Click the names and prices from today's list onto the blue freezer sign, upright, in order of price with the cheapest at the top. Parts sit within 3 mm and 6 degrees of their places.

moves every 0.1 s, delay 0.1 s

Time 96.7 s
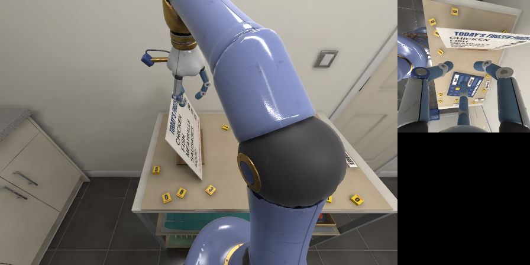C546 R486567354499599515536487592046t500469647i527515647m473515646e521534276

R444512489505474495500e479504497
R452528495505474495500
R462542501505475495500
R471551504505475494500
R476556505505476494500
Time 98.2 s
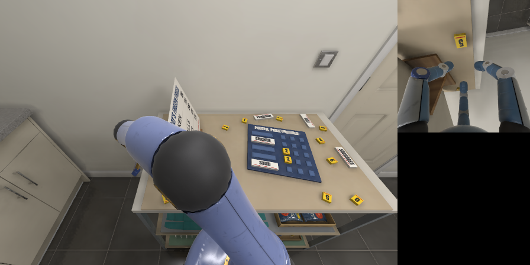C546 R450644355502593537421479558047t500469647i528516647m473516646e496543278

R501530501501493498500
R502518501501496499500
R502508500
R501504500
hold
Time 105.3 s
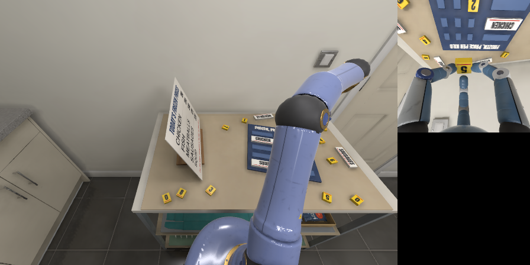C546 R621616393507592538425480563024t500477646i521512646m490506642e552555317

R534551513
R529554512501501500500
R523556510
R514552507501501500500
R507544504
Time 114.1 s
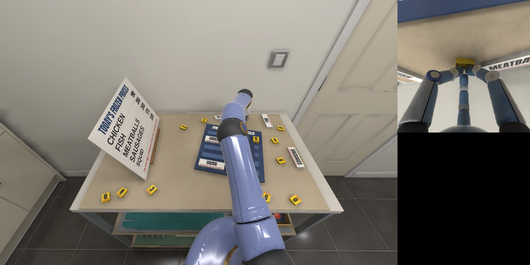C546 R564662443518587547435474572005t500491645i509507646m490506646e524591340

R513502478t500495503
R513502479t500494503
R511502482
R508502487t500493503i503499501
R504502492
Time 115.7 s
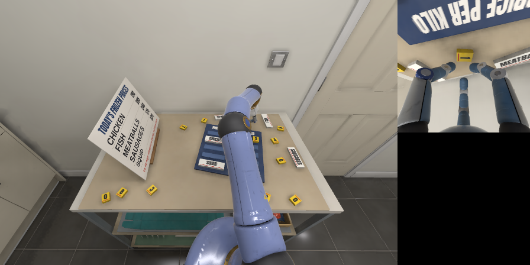C546 R571655433518591537444478580035t500472648i521512647m480512646e525584338

R501506502496505502500i503502500
R500504500498502501500
R500502500t500498500i503502500m497501500
Rt500497500i503502500m497501500
Rm498501500
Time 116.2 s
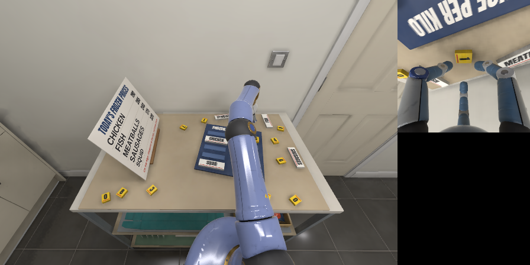C546 R571657435518594528453483586049t500467646i528516647m472516646e531592341

hold
hold
hold
R500507501500499500500
R501513502500497500500
R501514501
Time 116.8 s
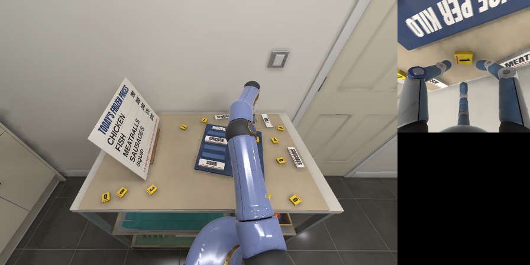C546 R571659435518594528451483586054t500465646i530518647m470517646e531592341

R500511500t500502500i498498500m502499500
R499508500i496498499m503498499
R500505500t500506499i492495498m508496498
Rt500501500i499499500m501500500
R500500500t500504499i496497499m504498499
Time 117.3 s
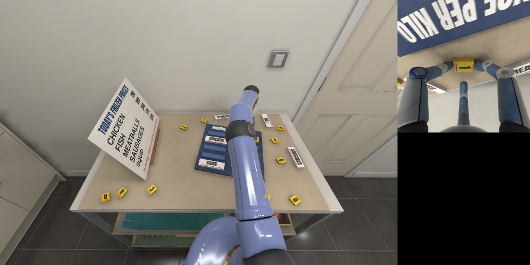C546 R571663435517594529450483585044t500469646i525515646m474515645e531594342

Rt500499501i503502501m497501501
Rt500504501i497498501m503498501
Rt500509501m507496501
Rt500505500i496498500
Rt500500499i500500499m504498500
Rt500504498i496496498m501499499
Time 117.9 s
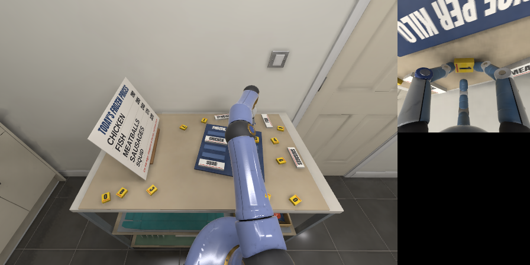C546 R571663435517594529450483585037t500473648i525515647m479512647e531594342

Rt500508498i492494497m504498498
Rt500512497i488492496m508495496
Ri488491495m508495496
Ri489489495
Ri491487495m502499499
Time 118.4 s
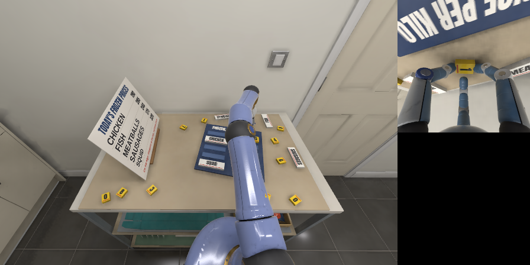C546 R571663435517594529450483585029t500475647i521517646m487507643e531594342

hold
hold
R500492500
R500484499500501500500t500510496i492486495
R497477493500509500500
R492475486500519500500
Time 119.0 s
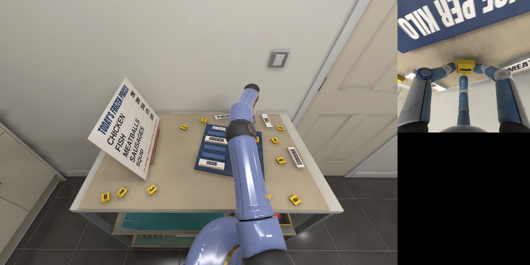C546 R571660435517594529451483585027t500475647i521517646m489506642e531593341

R487477477500529500500e468486491
R484482469500535500500e461489490
R482488466500539500500
R481493465499540500500i493486495
R481498464499540500500
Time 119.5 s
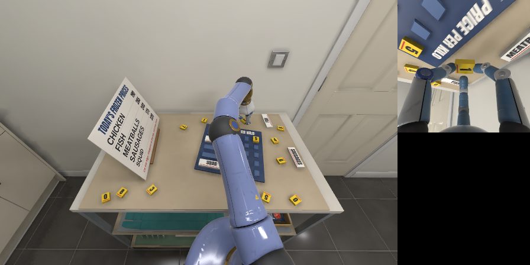C546 R565650422529594517500482598028t500475647i522516646m489506642e515586336

R482502464499539500500
R483508467499534500500e479508496
R486512472498528500500e482511496
R491513482498519500500
R497511492499511500500
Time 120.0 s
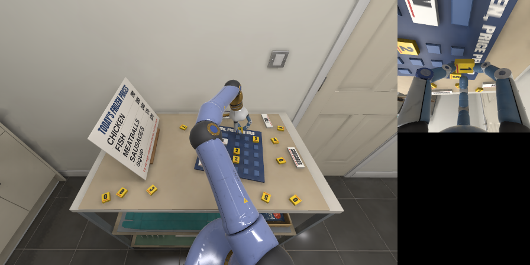C546 R556652405533594496558483580028t500475647i523515647m489506642e502587332

R499507497499505500500
R499503499
R500501500
hold
hold
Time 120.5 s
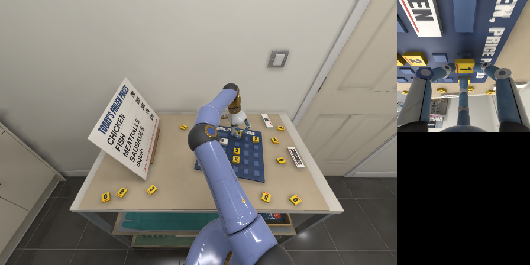C546 R555655402533594492566484573028t500475647i523515647m489506642e502590333

hold
R500504499500501500500
R500508499499501501500
R500509499
R500508500
R500507500
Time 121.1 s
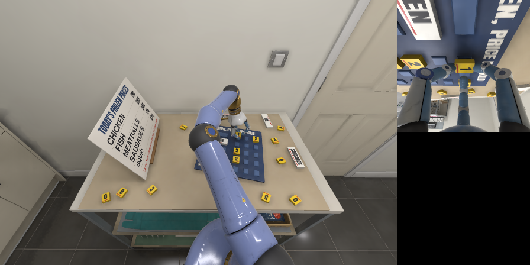C546 R555658402532594491567485573028t500475647i523515647m489506642e502591333

R500505500
R501504500
R500504500
R500504500
R501504500
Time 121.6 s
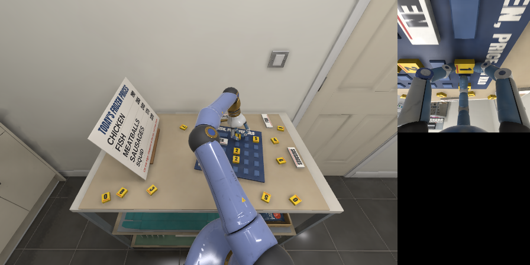C546 R555660402532594491567485573028t500475647i523515646m489506642e502592334

R501504500
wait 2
R501502500t500505498i495494498
R501501500t500499500i500500501
Ri501500500m499501500
Rt500499500i502500500m498501500
Rt500498500i502501500m497502500
Rt500497500i503501500m497502500
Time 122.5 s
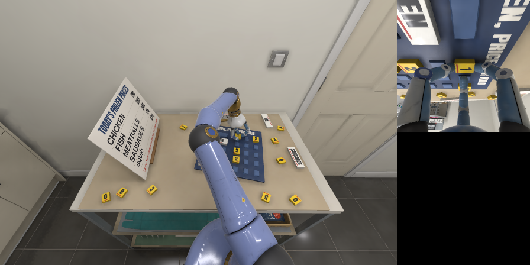C546 R555660402532594491567485573031t500474646i524517646m488507642e502592334

Ri503501500
Rt500496500i504501500m498501500
R500501501t500494501i506501501m492505503
R500500501t500494501i507501501m490506504
R500493501t500494501i507501501m490505503
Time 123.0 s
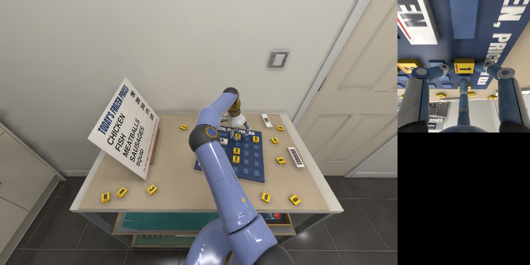C546 R555660402532594491567485573039t500470646i527517646m482511644e502592334

R499486501501501500500t500493501i509502501m492505502
R490479503503503500500t500496500i505502500m493504501
R478476506506506500500t500499500i499500500
R461478511510509500500i496499500e483494489
R448483515514512501500t500501500e476499487
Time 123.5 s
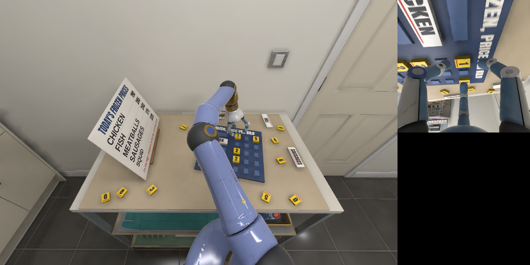C546 R548651405531595495571480568057t500464647i534519647m471517646e501588332

R442488517516514502500
R441493517517516503500
R441496517517517504500
R441498517518517505500
R440501517518516506500e479512489
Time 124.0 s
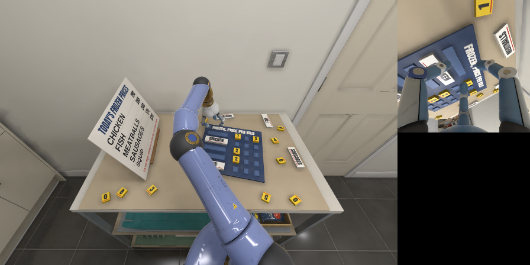C546 R518647415529595514587468537055t500464647i531518647m470517646e489589325

R440503517518516507500
R440507518517515507500
R443510517515514507500
R450514515512511507500
R461516512510507506500
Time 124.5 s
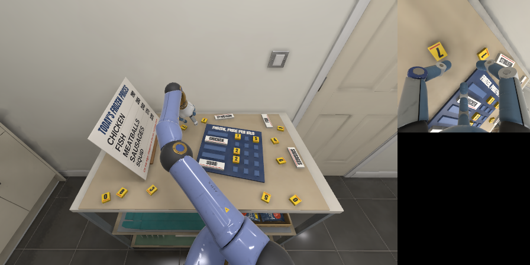C546 R487650424526590534596472501055t500464647i531518647m470517646e482597322

R477515508506504504500
R490512504503502502500
R498507502502501501500
R499503500
R500501500
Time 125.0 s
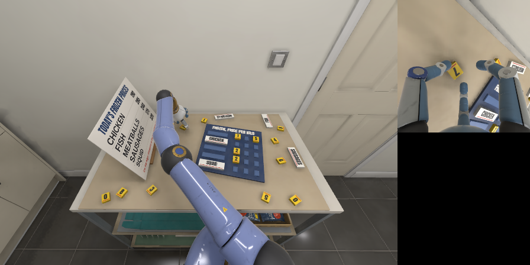C546 R478656427524588540597476493055t500464647i531518647m470517646e481603323

hold
hold
hold
R501506501
R502513502
R502514502
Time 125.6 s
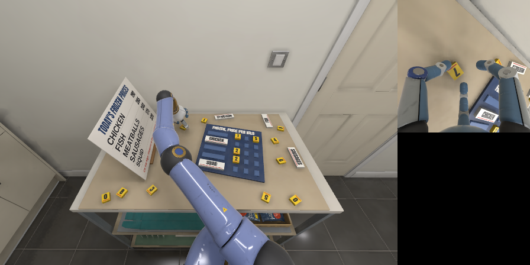C546 R478657428524588540597476493055t500464647i531518647m470517646e481603323

R501511500t500503500i498498500m502499500
R500507500t500503499i496498499m503498499
R500505500t500506498i492495498m508496498
Rt500501500i499499500m501500500
Rt500503500i497498500m503498500
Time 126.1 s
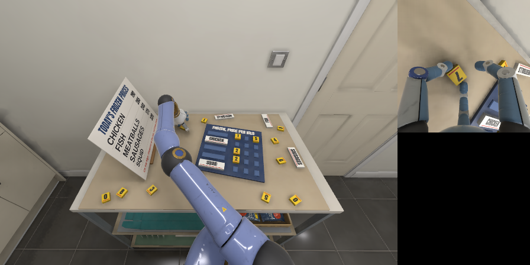C546 R479662428524588540597476493047t500468646i527516646m473516646e481606323

Rt500499501i503502501m497501501
Rt500503501i497498501m503498501
Rt500508501m507496501
Rt500505500i496498500m505497500
Rt500500499i495497500m499500500
Ri495497500
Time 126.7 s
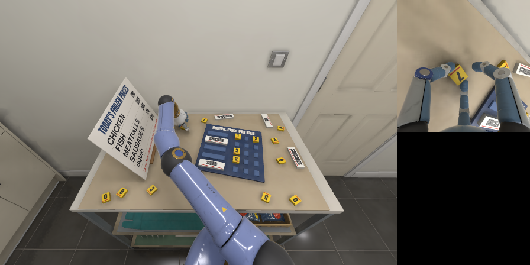C546 R479662428524588540597476493039t500472647i523513647m477515647e481606323

Rt500506499i497498499m505496498
Rt500510498i494497497m511493497
Rt500512497i491495495m515491495
Ri493496496
Rm510488495
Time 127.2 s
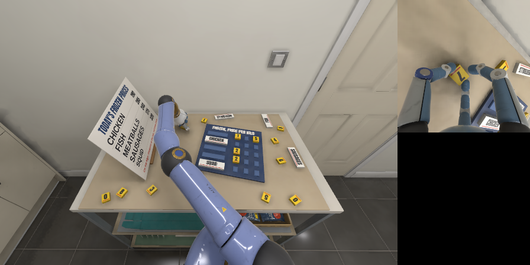C546 R479662428524588540597476493029t500474647i514508643m480517647e481606323

Rm507487495
Rm506486495
hold
R500495500
R500488500e501498501
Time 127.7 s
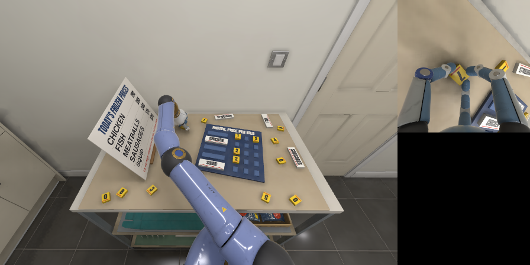C546 R479662428524588540597476493027t500474647i512507642m480516646e481606323

R505481498500497501500
R514476496500491501500
R528475492500483500500m507486495
R543478487500476500500
R553483483500470500500e504449481
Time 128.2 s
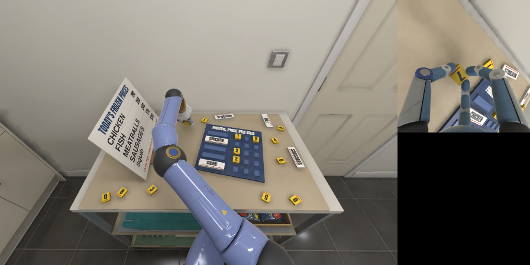C546 R487652426516589544597477511028t500474647i512507642m480516647e478597318

R557487482500466499500e521447491
R559491482500463499500e537448501
R559494483500461499500e548455510
R559495483500461499500m507486495e554467517
R558497484500460499500e556480521
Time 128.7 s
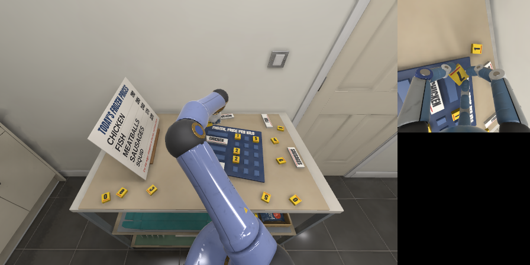C546 R515647416486588545571477567028t500474647i512507642m479516647e490570315

R558499483499460499500e557493525
R559501484499461499500e557503527
R560504484499463500500e556512528
R560507483499464500500e556520527
R555511484499469500500e550523523
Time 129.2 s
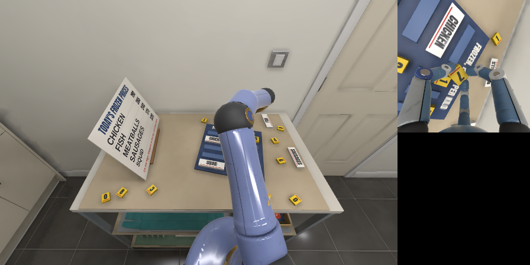C546 R544647407461588526511476596028t500474647i512507642m478515647e519566327

R545515487499476500500
R531515491499484500500
R517513495499491500500
R507509497500495500500
R502504499
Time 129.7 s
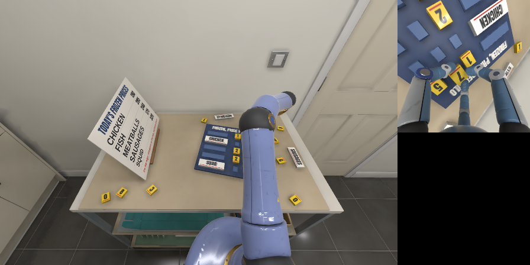C546 R561654401454588511479477595028t500474647i512507642m478515647e538576335

hold
R500501500
hold
R500500500
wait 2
R500503500499501499500
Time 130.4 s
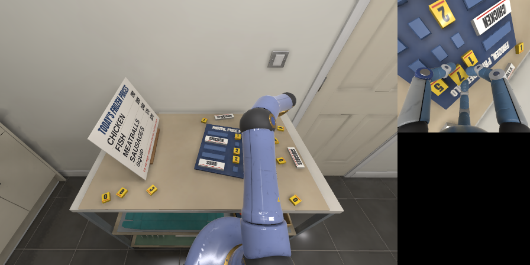C546 R562655401454588511478477595028t500474647i512507642m478515647e539577335

R500507499498502498500
R500509499498502499500
R500508500
R501506500
R500505500
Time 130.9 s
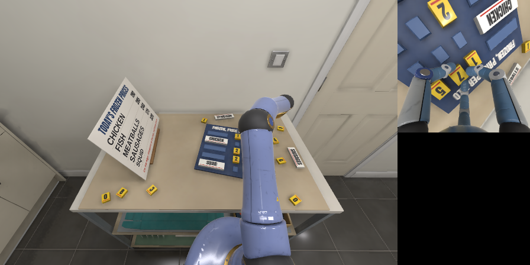C546 R562658401455589510480479596028t500474647i512507642m478515647e538578336

R500504500
R500504500
R500503500
R500503500t501511496m507486495
R500503500
hold
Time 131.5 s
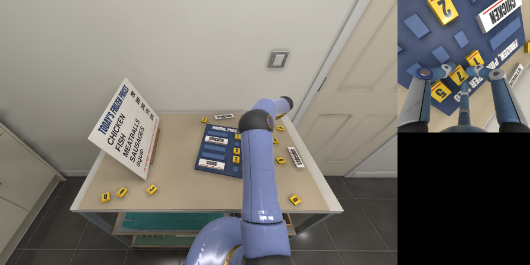C546 R562660401455589510480479596028t500474647i512507642m478515647e539579336

hold
R500501501t500505498m504494498
R500500501t500499500m500500501
Ri501501500m499500500
R500500500t500499500i502501500m498501500
Rt500498500i503502501m498501500
Rt500497500i503502501m497501500
Rt500495500i509505503m496501500
Rt500495500i510506503m495500500
Rt500495500i510506503
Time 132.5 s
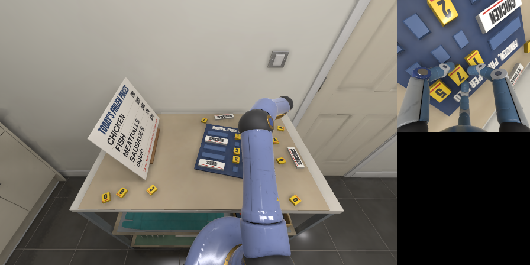C546 R562660401455589510480479596036t500471646i516509643m475517647e539579336

Rt500496500i507504502m495499500
hold
R500500500
R500493500t500499500i500499500m500498500
R499485501t500504499i495497498m505496498
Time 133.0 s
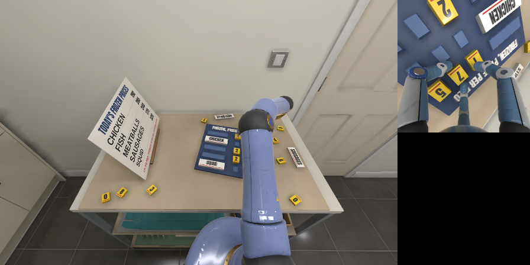C546 R562660401455589510480479596048t500467646i526515646m472517646e539579336

R493478505502499497500t500508498i491495497m511494497e489491495
R486477511504498492500t500509498i490495497m511494497
R474483523507496487500t500498501i504502501m498502501
R465491533509494484500i508505503m493505503
R459499539510493481500t500495502
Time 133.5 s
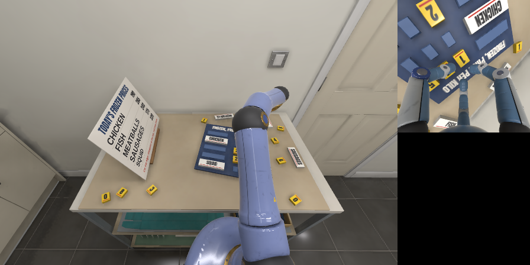C546 R557650406464592514475476594031t500473645i519511644m481511644e531574334

R458503539511492479500
R457505539511492478500e457519500
R458507539510493478500m499500500
R458508540508493479500
R460506539507494481500
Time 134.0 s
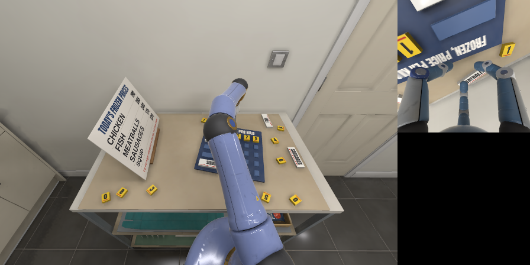C546 R536652427497596527453475584047t500468647i527516647m473516647e512582334

R467504533506495485500
R475502524504496490500
R487501512
hold
R500500501501500500500
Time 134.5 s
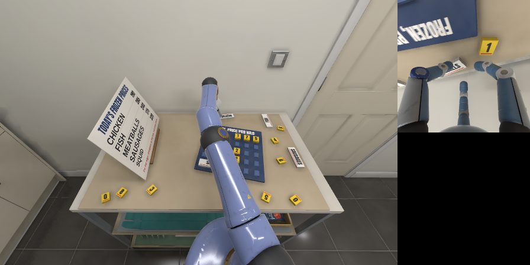C546 R522653442516593534441482579047t500468647i527516647m473516647e511598339

hold
hold
B500507500
B501519501
B501529501
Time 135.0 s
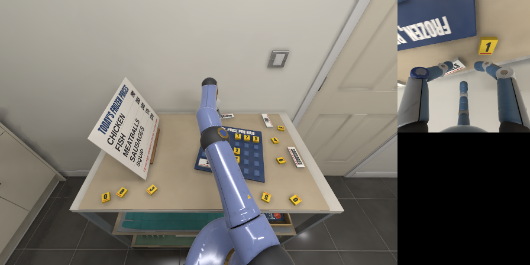C546 R522654442516592535441481578047t500468647i527516647m473516647e510598339

B501529501
B501520500
hold
hold
hold
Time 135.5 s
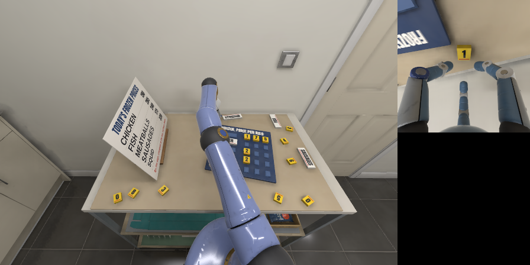C546 R522654442516592535441481578047t500468647i527516647m473516647e511598339

hold
hold
hold
hold
R499512500
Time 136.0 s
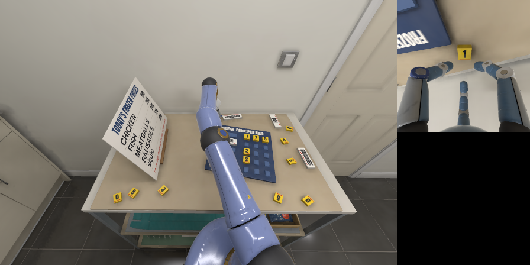C546 R522653442516592535441481578047t500468647i527516647m473516647e511598339

R499522500
R499522500
R500514500t500503500i498499500m502499500
R500508500t500503499i496497499m505497499
R500504500t500502500i498499500m502499500
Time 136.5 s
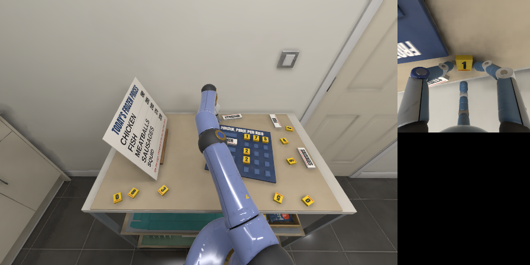C546 R522662442516592535441481578045t500470647i526515647m473515647e509601339

Rt500503499i497498499m504498499
Rt500500501i501500500m499500500
hold
Rt500504500i496498500m504498500
Rt500510500i491495500m509495500
Rt500503499i497499499m503498499
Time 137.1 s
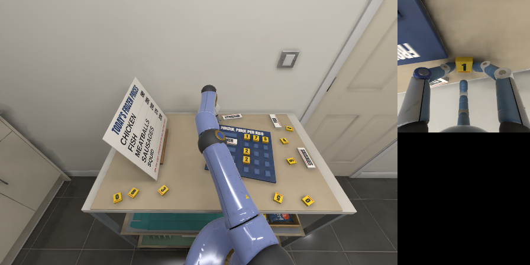C546 R522663442516592535441481578037t500474647i523513646m477513646e509601339

R500500500t500505498i494496497m506497497
Rt500507496i491492495m507496496
Ri492493496
Rt500509497i492492496m506497498
hold
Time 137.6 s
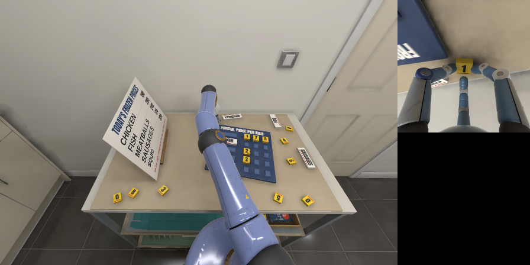C546 R522663442516592535441481578025t500477646i518514645m487507643e509601339

Ri493491496
Ri493490496
hold
hold
Ri494489496
R499500500
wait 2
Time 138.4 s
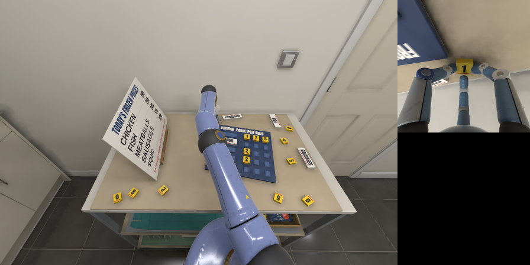C546 R522663442516592535441481578023t500477646i519513645m490506642e509601339

hold
R500491500
R501483499500502501500
R505477494499510505500
R509477488497521509500i494489496
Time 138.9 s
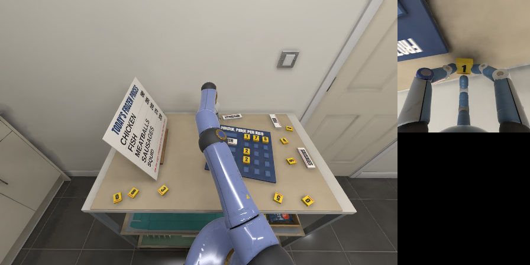C546 R522658442516593534443480580023t500477646i519513645m490506642e510600339

R515478481496531512500
R520482475495537513500
R521486473494540513500
R521490473493541512500e508491499
R521493474493542511500e508495501
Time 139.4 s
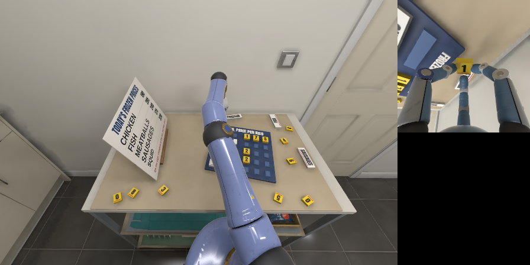C546 R530649430511598519504481598023t500477646i519513646m490506642e513592338

R520494475493543509500
R520496475492543507500i495489496
R520498476491542505500
R519499476490542504500
R520499476490542502500
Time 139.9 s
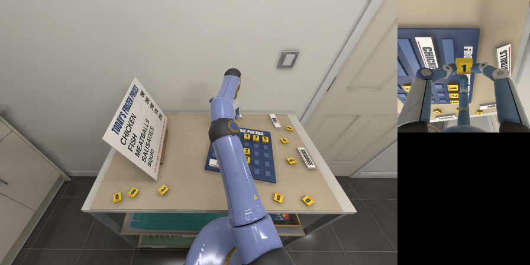C546 R540646417505600499574497568023t500477646i520512646m490506642e518589338

R520500475489542500500
R520501474489542499500e510505504
R520502474489542497500
R521503473488541495500
R522505471488541494500
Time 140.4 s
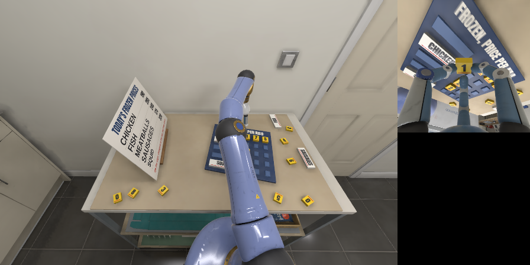C546 R550647403498598479600502496024t500477646i521512646m490506642e523590339

R522507471488540493500
R520510473488535492500
R518513478489528493500e508503501
R512513486493519495500e507501501
R506510492496511496500e504501501
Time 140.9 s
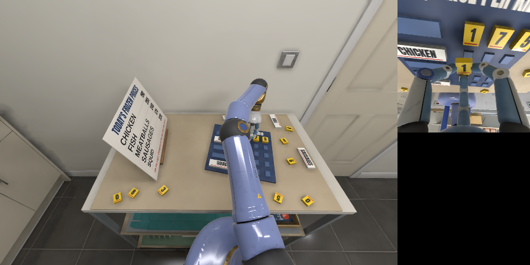C546 R560652389491593463578484440024t500477646i521512646m490506642e526591340

R502506497498505498500
R500503500499502499500
hold
hold
hold
